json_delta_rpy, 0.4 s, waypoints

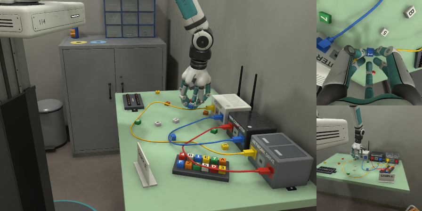R 566 241 71, -9 14 -99, -52 84 17, 24, tips 0 -21 146, 24 -3 146, 11 15 144, -11 15 144, -17 -6 144. Base. Camera 658 -753 472, -20 90 -39, 97 23 1

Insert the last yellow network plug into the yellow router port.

{"arm": {"position": {"x": -1.7, "y": 10.9, "z": -2.4}, "rotation": {"roll": 4.7, "pitch": -3.4, "yaw": 20.2}, "grip": 0.13, "thumb": {"thumb_x": 0.0, "thumb_y": 3.1, "thumb_z": -1.0}, "index": {"index_x": -6.0, "index_y": -2.6, "index_z": -1.7}, "middle": {"middle_x": -0.2, "middle_y": 0.1, "middle_z": 0.2}, "ring": {"ring_x": 0.5, "ring_y": 0.0, "ring_z": -0.4}, "little": {"little_x": -0.1, "little_y": 0.0, "little_z": -0.3}}, "base": {"forward": 0.2, "left": 0.1, "turn_left": 0.0}}
